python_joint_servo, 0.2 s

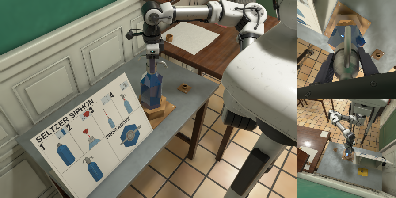R joints 62 110 -74 117 -65 94 7, 640 6 1033, 0 0 -100, 78 -63 0, 45. Torso joints 602. Base. Camera 72 531 1632, 52 -46 -72, -67 -74 -1
arm.servo_j([1.090, 1.924, -1.296, 2.040, -1.129, 1.644, 0.128])
arm.gripper.move(0.045)
torso.move(0.602)
base.move(0.000, 0.000, 0.000)

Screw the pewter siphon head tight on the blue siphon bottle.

arm.servo_j([1.090, 1.935, -1.303, 2.038, -1.129, 1.635, 0.622])
arm.gripper.move(0.035)
